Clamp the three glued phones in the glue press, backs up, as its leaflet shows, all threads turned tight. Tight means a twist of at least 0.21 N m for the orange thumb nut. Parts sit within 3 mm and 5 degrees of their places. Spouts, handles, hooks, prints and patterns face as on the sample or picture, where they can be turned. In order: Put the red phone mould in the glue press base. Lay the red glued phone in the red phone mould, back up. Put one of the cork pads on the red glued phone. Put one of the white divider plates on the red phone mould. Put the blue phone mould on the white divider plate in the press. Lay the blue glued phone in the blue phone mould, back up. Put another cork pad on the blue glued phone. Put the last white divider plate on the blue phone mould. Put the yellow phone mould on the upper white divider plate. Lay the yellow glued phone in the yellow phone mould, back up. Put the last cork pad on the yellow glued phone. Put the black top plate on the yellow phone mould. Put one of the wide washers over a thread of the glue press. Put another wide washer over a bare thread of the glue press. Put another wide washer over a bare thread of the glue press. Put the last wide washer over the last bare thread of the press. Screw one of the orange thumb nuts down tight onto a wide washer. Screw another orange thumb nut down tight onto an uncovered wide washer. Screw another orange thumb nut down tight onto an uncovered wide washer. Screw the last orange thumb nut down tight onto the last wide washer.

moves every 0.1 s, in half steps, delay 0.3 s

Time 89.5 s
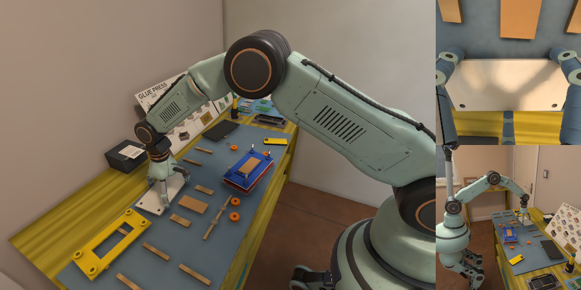C535 R451633374501600500419500442130t500427648i562534648m435538647e516522344

R566438517500504500500
R586452520500508500500i493501501m509494503
R593464522500510500500
R597468523500510500500
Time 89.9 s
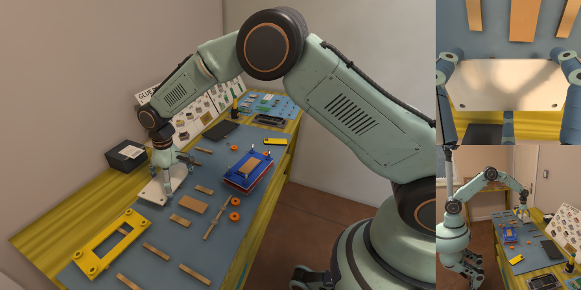C535 R457621376500600500418500442130t500427648i562534648m435538647e521515343

R597472523500510500500i494497501m510495502
R597476523500510498500
R599476523500512498500
R599474523500512498500
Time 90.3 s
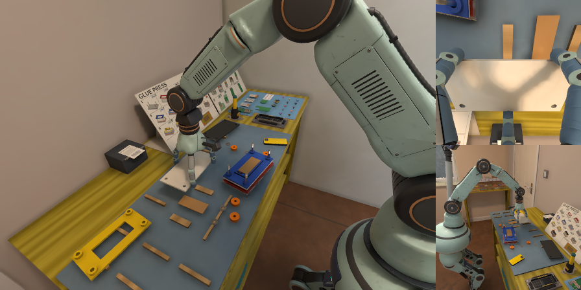C535 R478614380499600500414499448130t500427648i561535648m434538647e535501342

R599476523499510498500i494499501
R599478523500510498500
R595482524500510500500i494500501
R592490521500508500500
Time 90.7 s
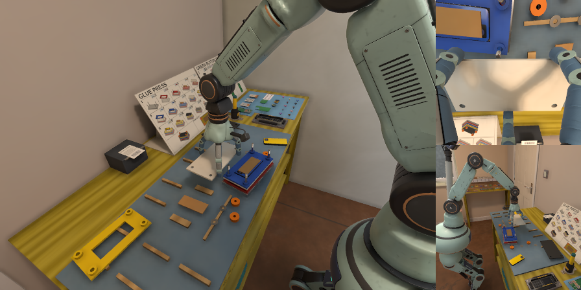C535 R500608385499600500410500456129t500427648i561533648m435537647e548492340

R580506519500506498500
R562518515
R539528509
R519528507
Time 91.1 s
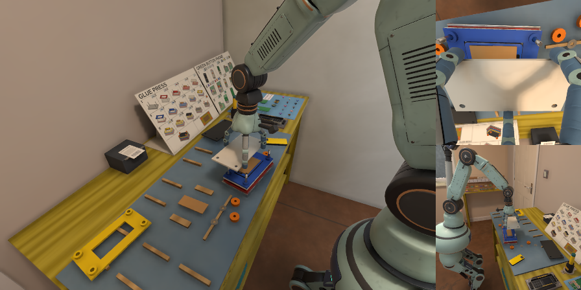C535 R520606390499600500408499462129t500427648i561533648m435538647e559486338

R506518501
R502506500
Ri493500501
Rm509494503
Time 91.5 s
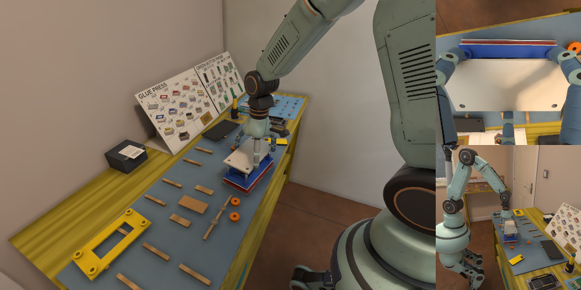C535 R528611391499600500407500462129t500427648i561533648m435538647e560486340

hold
R496502499499502498500
R497506497499504498500i495498501m510495503
R496506499
R498506500
